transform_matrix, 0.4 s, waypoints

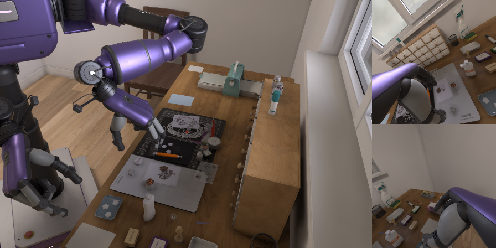R 698 125 928, 36 64 -68, 85 -52 -4, 63, tips 27 20 218, 27 143 219, 11 76 130, -17 71 116, -37 69 104. L 551 406 899, 0 0 -100, -50 -86 0, 98, tips 26 -20 218, 41 -144 220, 11 -144 219, -17 -70 116, -38 -68 104. Camera 1391 146 1684, -69 39 -61, 47 88 4
right matrix: 0.376 0.854 0.358 0.698 0.570 -0.518 0.637 0.125 0.730 -0.035 -0.682 0.928; gripper: 0.063; thumb: 0.027 0.020 0.218; index: 0.027 0.143 0.219; middle: 0.011 0.076 0.130; ring: -0.017 0.071 0.116; little: -0.037 0.069 0.104
left matrix: 0.864 -0.503 0.005 0.551 -0.503 -0.864 -0.003 0.406 0.006 0.000 -1.000 0.899; gripper: 0.098; thumb: 0.026 -0.020 0.218; index: 0.041 -0.144 0.220; middle: 0.011 -0.144 0.219; ring: -0.017 -0.070 0.116; little: -0.038 -0.068 0.104

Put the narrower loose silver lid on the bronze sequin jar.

right matrix: 0.375 0.854 0.359 0.698 0.571 -0.518 0.637 0.127 0.730 -0.034 -0.682 0.919; gripper: 0.036; thumb: 0.027 0.039 0.218; index: 0.027 0.122 0.219
left matrix: 0.864 -0.504 0.005 0.550 -0.504 -0.864 -0.003 0.402 0.005 0.000 -1.000 0.888; gripper: 0.060; thumb: 0.026 -0.039 0.218; index: 0.041 -0.122 0.220; middle: 0.011 -0.122 0.219; little: -0.037 -0.068 0.104
